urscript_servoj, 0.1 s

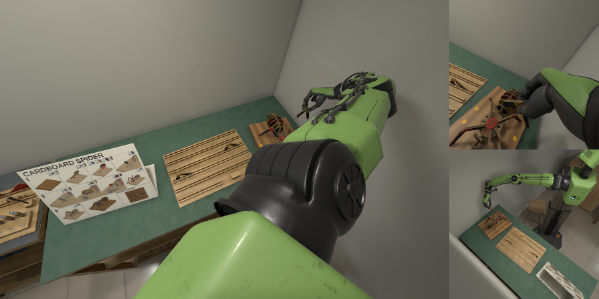R joints -48 74 24 61 103, 152 -747 283, 14 22 -96, 90 -44 3, 1, tips 16 38 125, 24 55 125, 6 54 125, -10 43 55. Torso joints 919. Base. Head -52 58. Camera 92 -54 860, 33 -42 -85, -79 -62 0
servoj([-0.8330, 1.2946, 0.4110, 1.0724, 1.8021])
rq_move(251)
set_thumb([0.016, 0.038, 0.125])
set_index([0.024, 0.055, 0.125])
set_middle([0.006, 0.054, 0.125])
set_ring([-0.010, 0.043, 0.055])
set_torso([0.919])
set_base([0.000, 0.000, 0.0000])
set_head([-0.9075, 1.0113])

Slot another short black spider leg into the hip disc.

servoj([-0.8342, 1.2986, 0.4026, 1.0846, 1.8064])
rq_move(255)
set_thumb([0.016, 0.050, 0.121])
set_index([0.023, 0.051, 0.123])
set_middle([0.006, 0.047, 0.122])
set_ring([-0.010, 0.043, 0.056])
set_torso([0.893])
set_base([0.000, 0.000, 0.0004])
set_head([-0.9064, 1.0115])
